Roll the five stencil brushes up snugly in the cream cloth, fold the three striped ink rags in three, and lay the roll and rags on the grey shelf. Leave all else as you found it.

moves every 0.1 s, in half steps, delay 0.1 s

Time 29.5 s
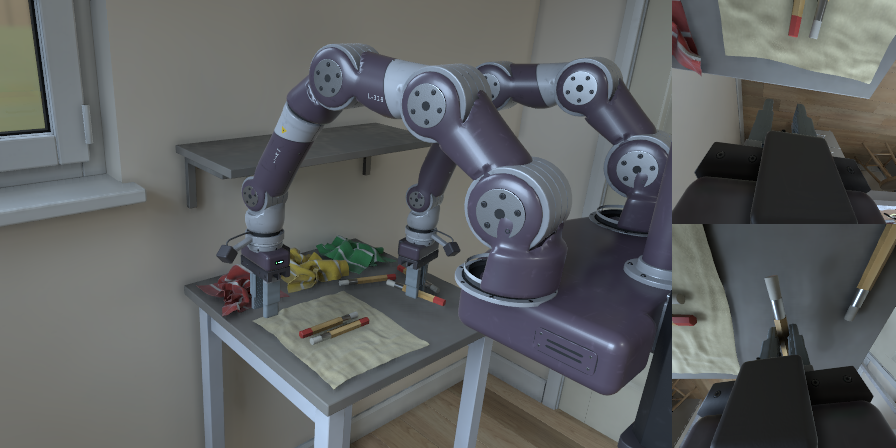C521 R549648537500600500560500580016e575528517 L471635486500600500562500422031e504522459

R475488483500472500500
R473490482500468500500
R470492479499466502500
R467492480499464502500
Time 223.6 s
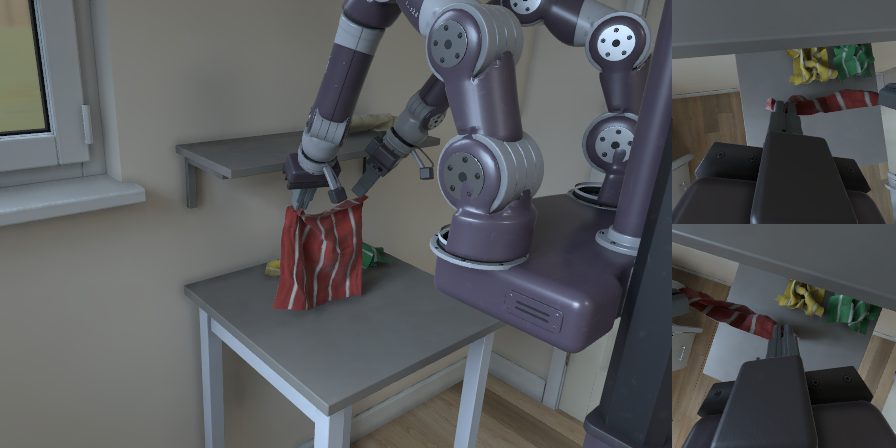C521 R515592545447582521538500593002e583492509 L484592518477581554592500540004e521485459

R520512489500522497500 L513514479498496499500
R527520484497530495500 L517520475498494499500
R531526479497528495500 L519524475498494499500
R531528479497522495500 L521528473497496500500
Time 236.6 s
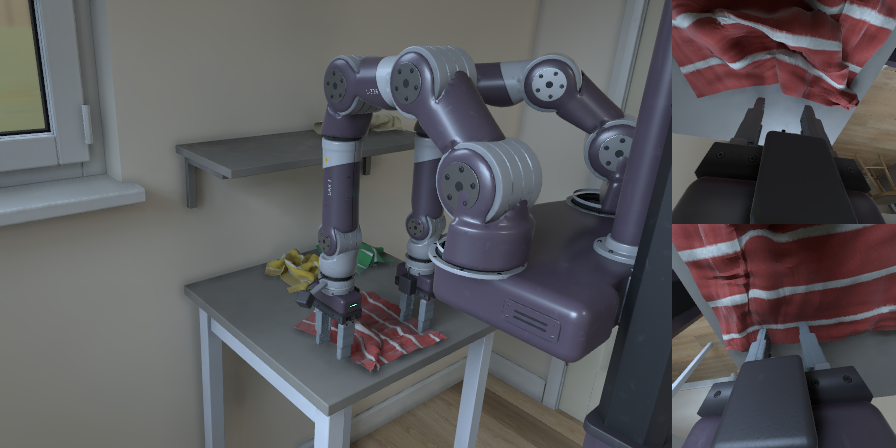C521 R548657517499600501437499578042e556530513 L505653486499600501563501422053e510525479

L523488504
L529494506500502500491
L531496511
L531496511
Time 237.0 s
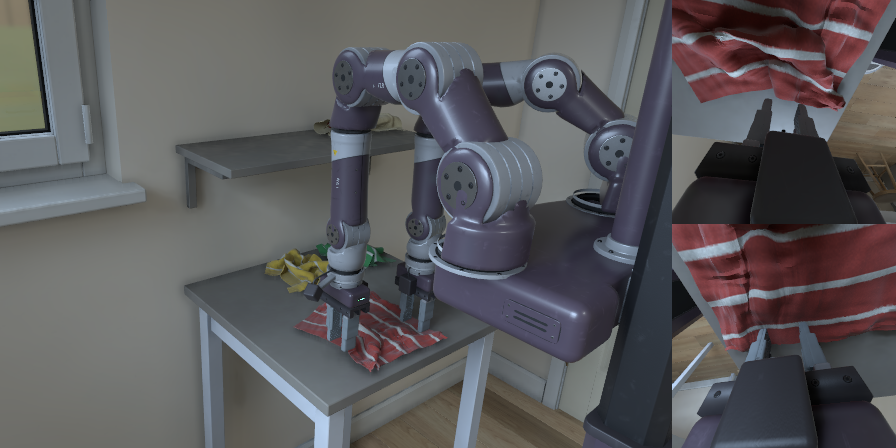C521 R548657517499600501437499578042e556530513 L509651487499600501561502421034e514524481

L526500509
L519504506500500500497
L513514503
L509520502
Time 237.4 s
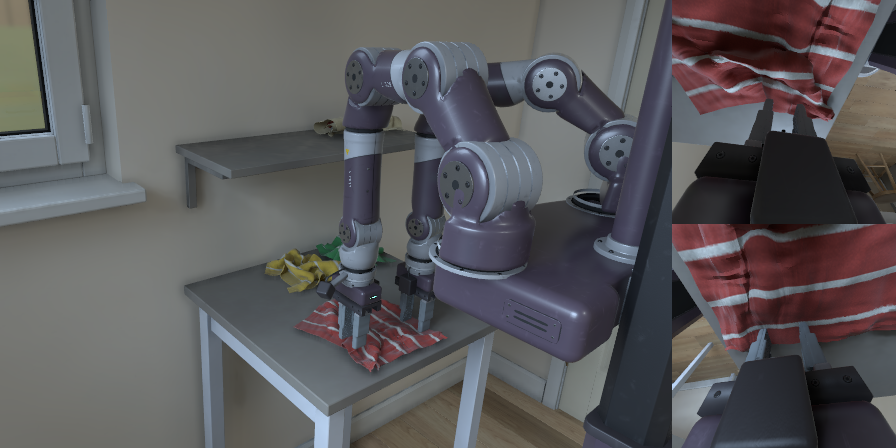C521 R548657517499600501437499578042e556530513 L514651489499600501561502421031e517524483

L507520501
L503514500
L502506501
hold
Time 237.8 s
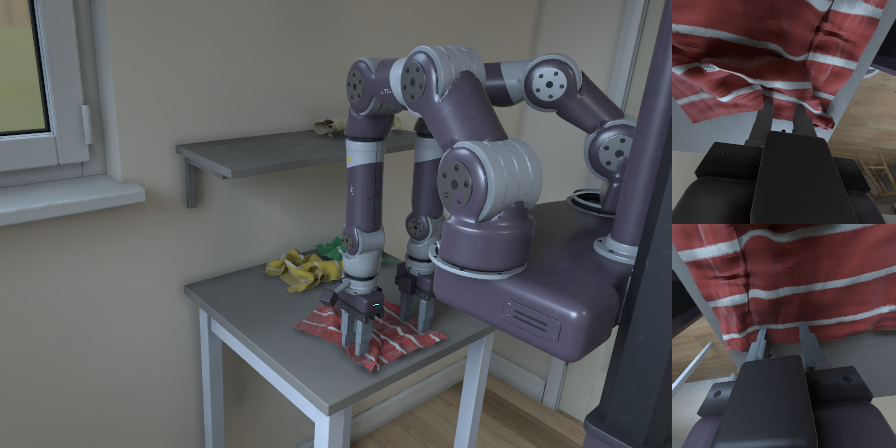C521 R548657517499600501437499578042e556530513 L515656489499600501561501421031e518528485

hold
L501498498
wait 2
R501502498 L501500498
L501502498
R501504498 L501504498
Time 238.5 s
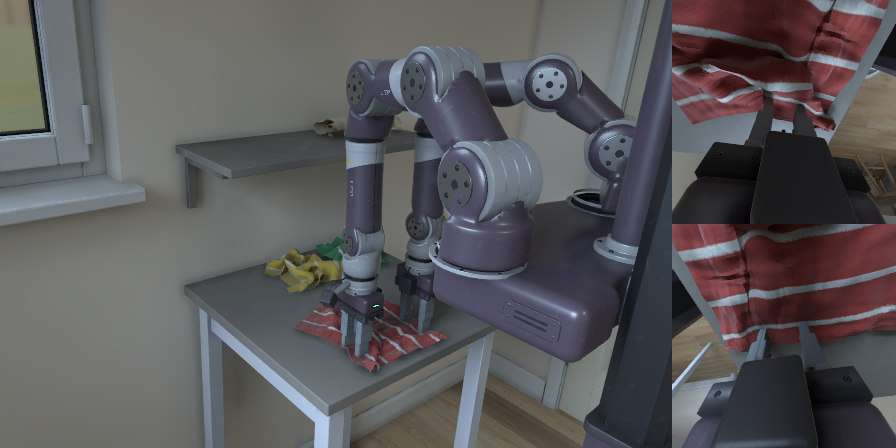C521 R548657517499600501437499578042e556530513 L515656489499600501561502421031e518529485

L500504500
L500504500
L500504500
L501504498
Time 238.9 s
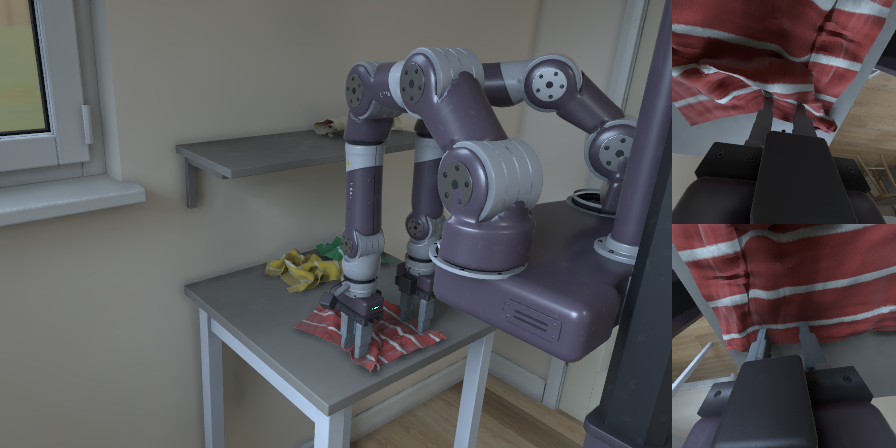C521 R548657517500600501437499578042e556530513 L515657489499600501561502421031e518530485

hold
hold
hold
R500502500500500500495 L501504498498498499496
hold
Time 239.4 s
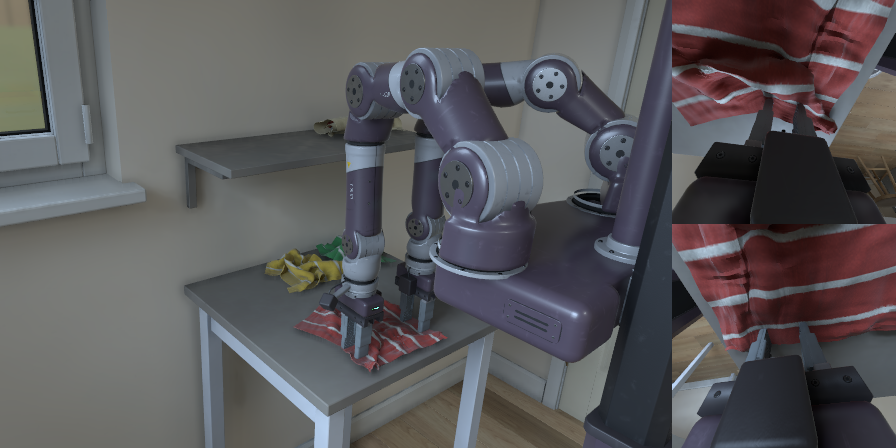C521 R548657517500600501437499578042e556530513 L515657489499600502561502421031e518530485

R500504500 L503502497497500500500
hold
R500502500502500501494 L503504497498500499496
hold
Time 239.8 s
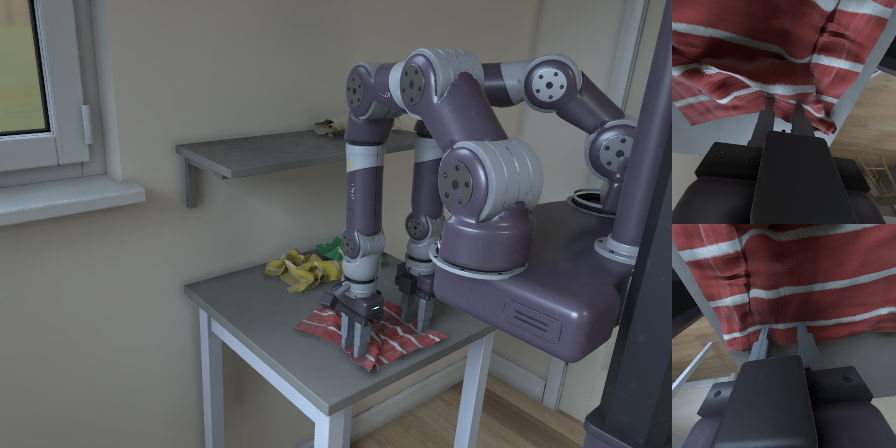C521 R548657517500600501437499578032e556530513 L515657490498600501562502421023e518530485

hold
R500504500
R500504500502500501495 L503504497500500500495
hold
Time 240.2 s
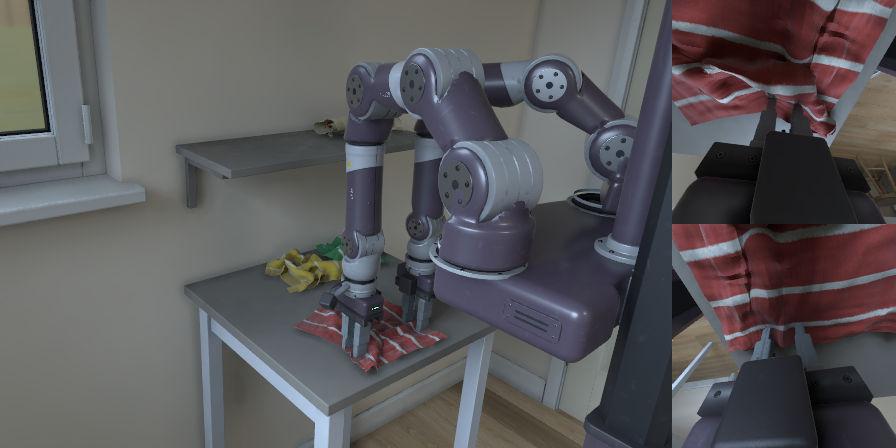C521 R548657517500600501437499578027e556530513 L515657490499600501562502421019e518530485

R499502502
hold
R499504502500500500494 L503504497498500499496
hold
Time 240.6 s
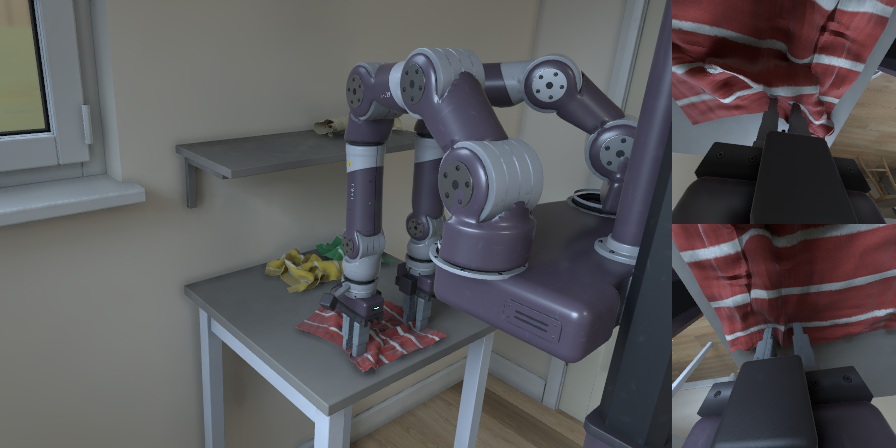C521 R548657517500600501437499578027e555530513 L515657490498600502562503421019e518530485

hold
R500502500
R500502500502500501494 L504504495498500499496
R500504500
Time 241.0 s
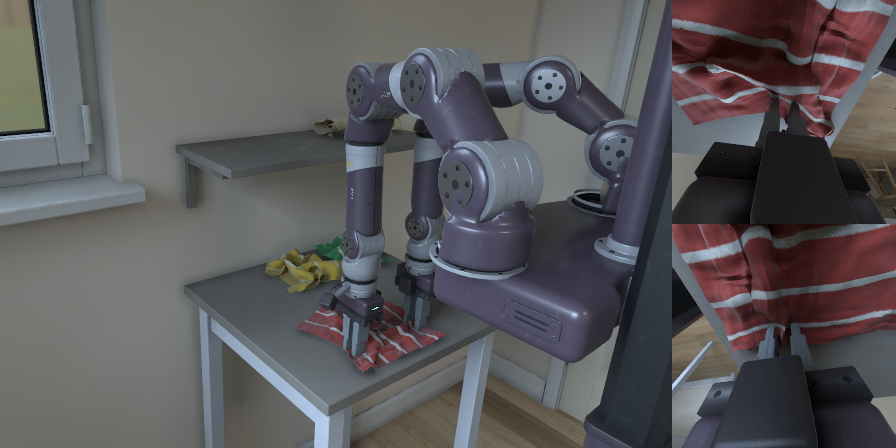C521 R548657517500600501437499578021e555530514 L515657490498600502562503421015e518530485

hold
hold
R500504500499500502495 L503504497497500500497
L503504497497500500505
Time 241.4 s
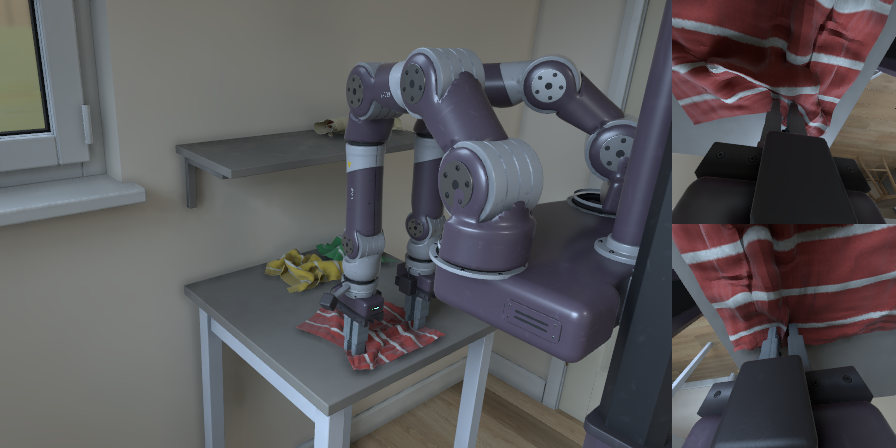C521 R548657517500600501437499578012e556530513 L515657490498600502562503421009e518530485

R500502500502500501500 L504504495498500499500
hold
R500504500500500500496 L501504496498500499504
hold
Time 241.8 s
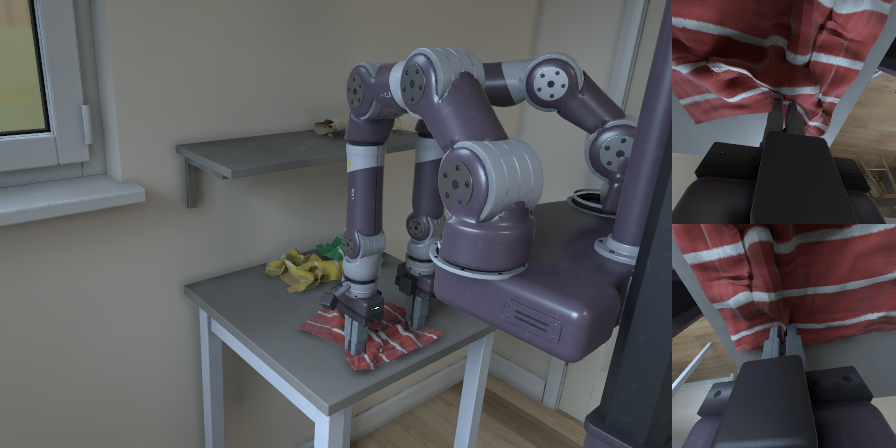C521 R548657517499600501437499578006e556530513 L515657490498600502562502421005e518530485

L503504497498500499490
hold
hold
hold
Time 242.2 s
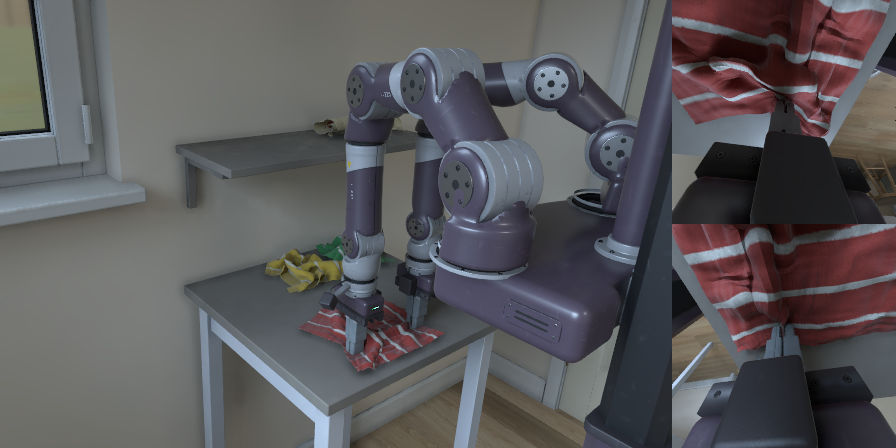C521 R548657517499600501437499578006e556530513 L515657489499600501562501421002e518530485

hold
hold
R500502500
hold
R500504500
hold
hold
hold
hold
hold
hold
hold
hold
hold
hold
hold
hold
hold
R500502500
hold
R500504500
hold
hold
hold
hold
hold
hold
hold
hold
hold
hold
hold
hold
hold
hold
hold
R500502500
hold
R500504500
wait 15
R499500502502500501500 L494500492500498500500
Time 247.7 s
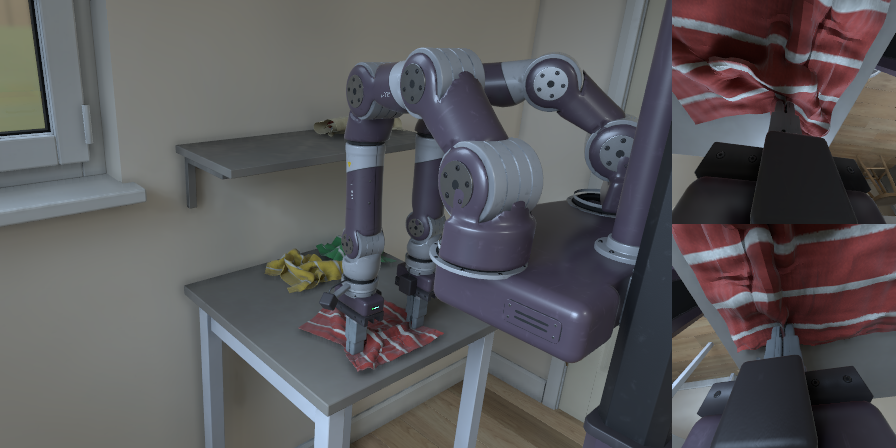C521 R548657517499600501437499578006e556530513 L515657489499600501562501421002e518530485

R499494502 L486494488
R497482503503500503500 L476480485502496501500
R497470503503498503495 L472468481503496503500
R497458503506498505500 L478456486506496505500
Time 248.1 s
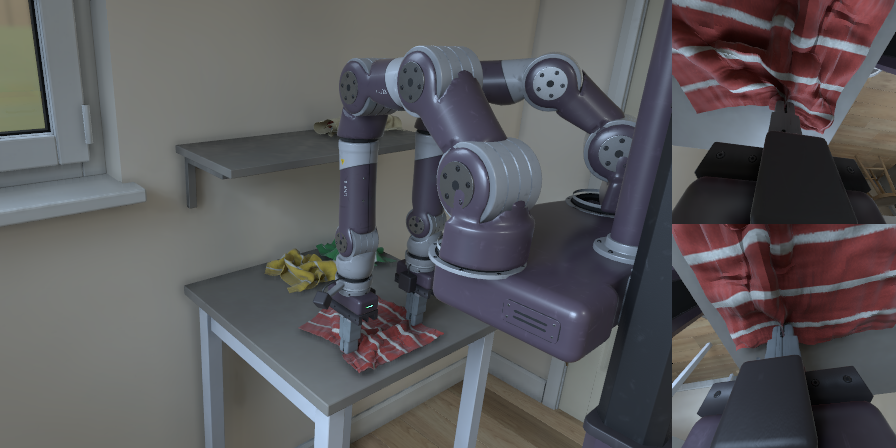C521 R547653518498600502436497577003e556527513 L510653487498600502563503423002e514526481

R495450506508500507500 L484450494508498507500
R493444508511500509500 L487442502509500508500
R492440512512500510500 L486438507511500509500
R491434513514500512500 L486434509514500512500
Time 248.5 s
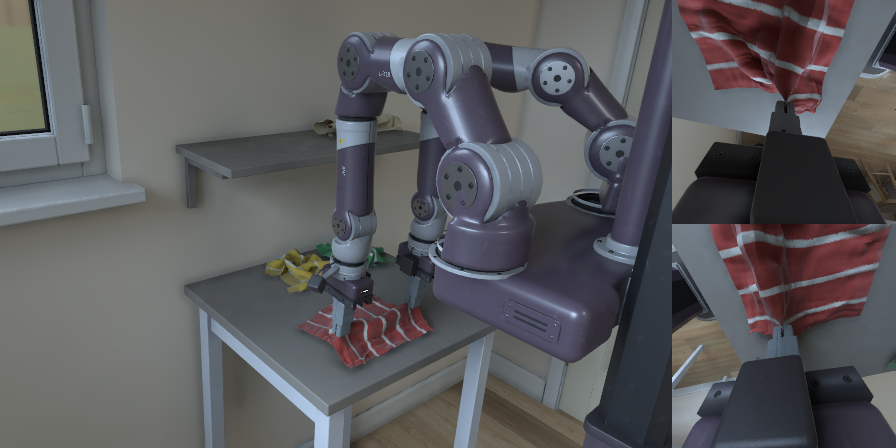C521 R546644519493599508437489577003e557519512 L507643487494599508564510424002e514518477

R491432513515500510500 L488434511515500513500
R490434512515500510500 L488436511514500512500
R488436514515500510500 L487438512514500512500
R486438517514500512500 L484440515514500512500
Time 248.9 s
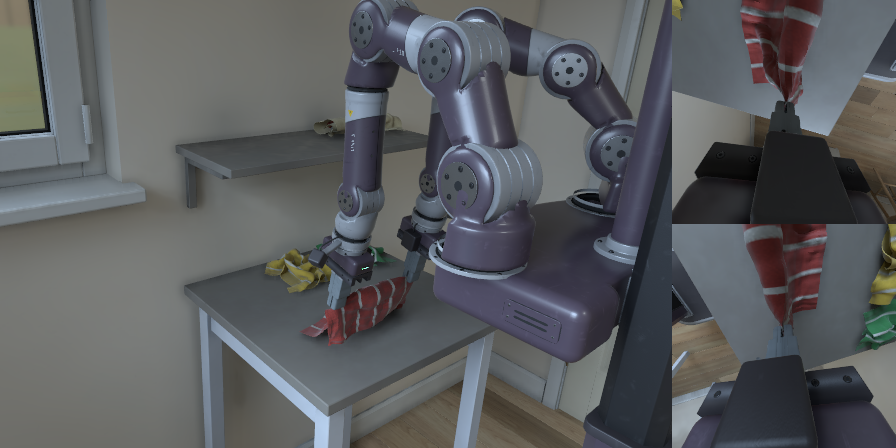C521 R543628522484597519438475575003e563504507 L504628489484597519562525425002e519503470

R486440519515500513500 L484438518515500513500
R484440521515500513500 L483438520515500513500
R482440521516500512500 L482440521515500513500
R482440521516500512500 L479440521514500512500
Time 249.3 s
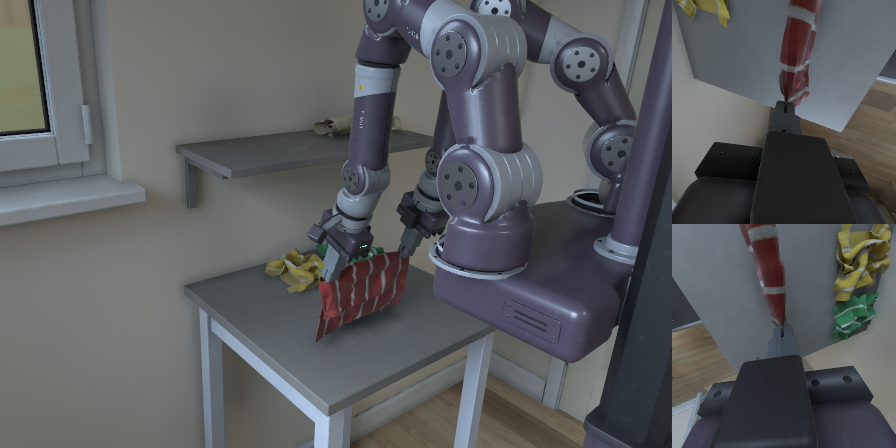C521 R540615527475592529441462571003e569495504 L500616493476592529559538429002e523494463

R480440523516502512500 L479440521514500512500
R479438524515502513500 L479440524515500513500
R480440523515500513500 L480440523515500513500
R483442522515500513500 L480440523515500513500
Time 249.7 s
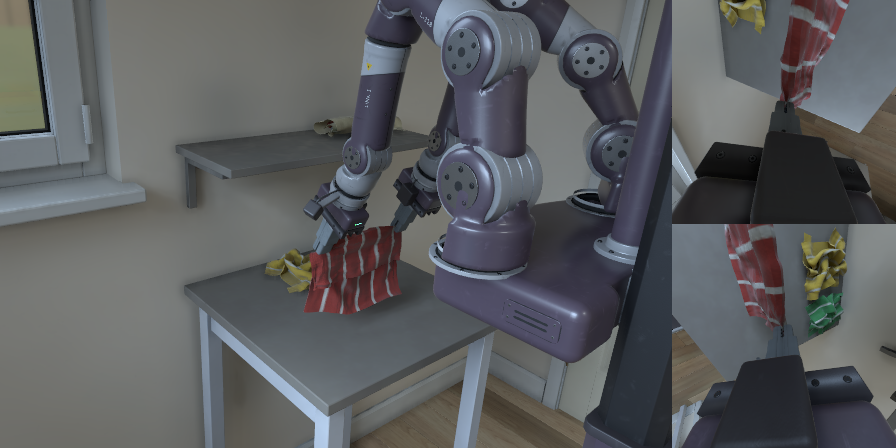C521 R536604531469587538445451567003e573489502 L496605498469587537556549433002e527489458

R483440522515500510500 L482440521515500513500
R480438523515500510500 L482440521514500512500
R480440523514500512500 L480440523514500512500
R482440524515500513500 L480438523514500512500
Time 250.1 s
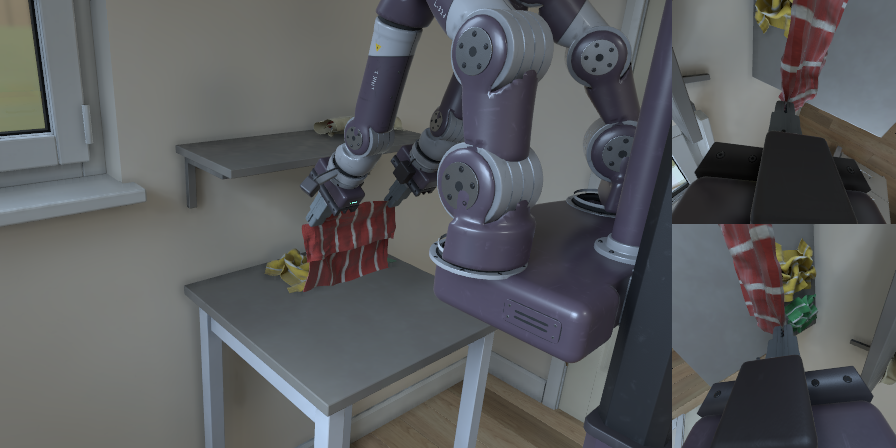C521 R531590536461579547450439561003e581482499 L491591503461579547550561439002e532483450

R483440522515500513500 L483440522514500512500
R483442520515500510500 L483442522514500512500
R484448518513502509500 L484448518512500510500
R487460515509500508500 L488460514509500508500
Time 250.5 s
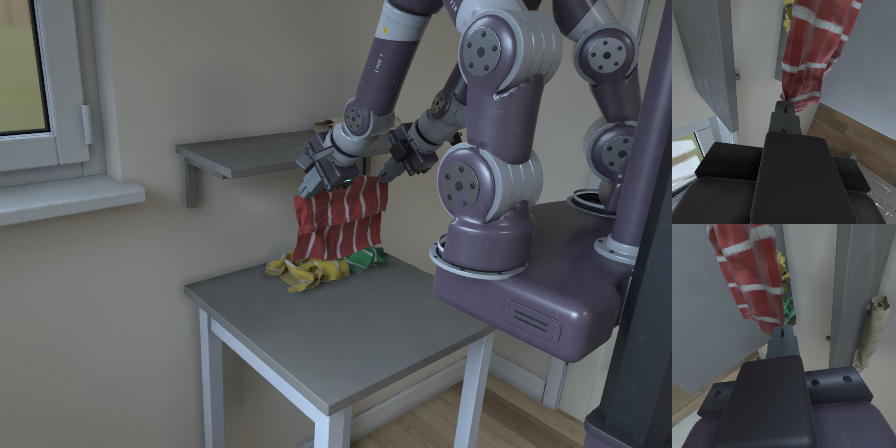C521 R527579541455571555455429554003e586479498 L487579508455571554545570445002e535479446

R491472511506500505500 L492472509508500507500
R498484506 L496486505
hold
hold
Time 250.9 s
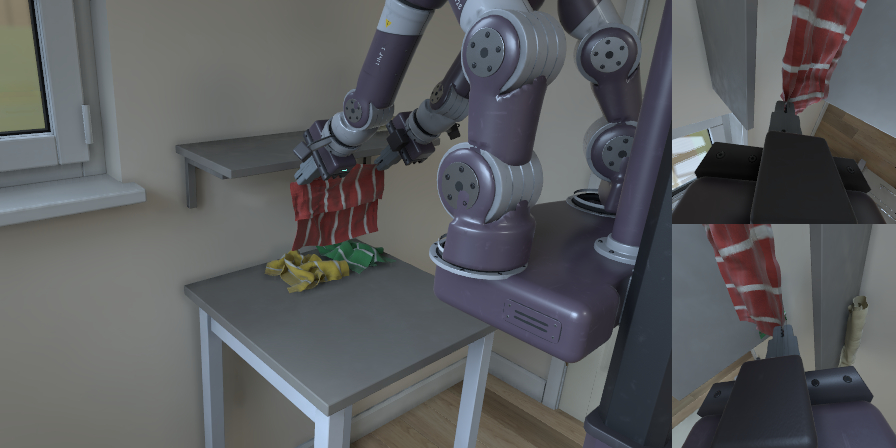C521 R526575542454568556457427553003e588478497 L486575509453568556543573447002e536479444

hold
hold
hold
hold
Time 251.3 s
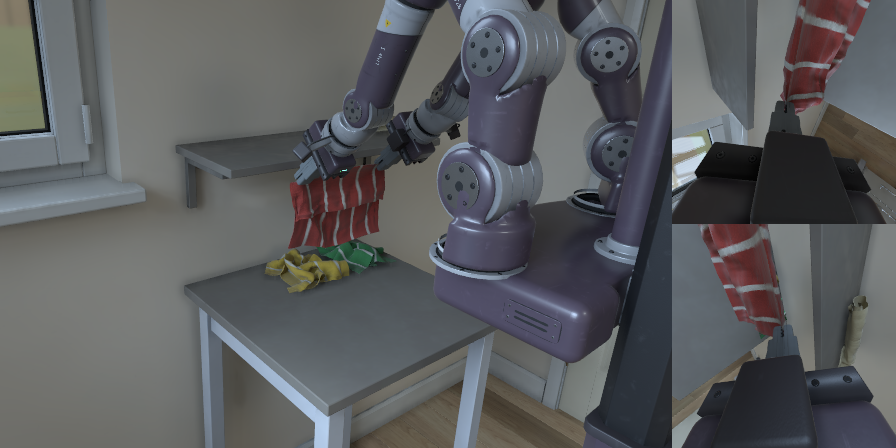C521 R526575542454568556457427553003e588478497 L486576509453568556543573447002e536479445

R501498498502500501500
hold
hold
hold
